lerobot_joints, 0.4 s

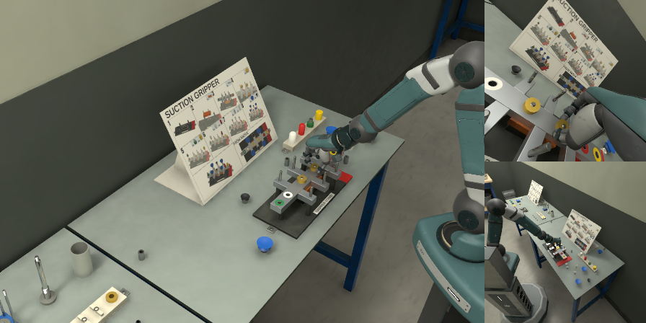R joints 65 14 133 -8 -2, 268 -419 916, 1 -7 -100, 44 -90 6, 9, tips 15 30 124, 16 63 125, 6 45 62. Torso joints 593. Base. Camera 899 680 1906, -27 -74 -62, -95 31 5
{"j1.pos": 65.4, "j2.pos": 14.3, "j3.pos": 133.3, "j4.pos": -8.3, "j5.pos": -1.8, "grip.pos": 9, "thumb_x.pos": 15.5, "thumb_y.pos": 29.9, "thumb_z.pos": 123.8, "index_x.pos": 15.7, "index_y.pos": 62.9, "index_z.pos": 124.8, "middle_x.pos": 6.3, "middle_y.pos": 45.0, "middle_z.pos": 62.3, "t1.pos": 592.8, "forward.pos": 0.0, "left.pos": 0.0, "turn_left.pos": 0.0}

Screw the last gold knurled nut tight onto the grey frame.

{"j1.pos": 67.1, "j2.pos": 14.2, "j3.pos": 134.1, "j4.pos": -8.9, "j5.pos": 14.1, "grip.pos": 0, "thumb_x.pos": 22.2, "thumb_y.pos": 65.3, "thumb_z.pos": 107.7, "index_x.pos": 22.6, "index_y.pos": 29.2, "index_z.pos": 108.0, "middle_x.pos": 6.2, "middle_y.pos": 45.1, "middle_z.pos": 62.3, "t1.pos": 592.9, "forward.pos": 0.0, "left.pos": 0.0, "turn_left.pos": 0.0}
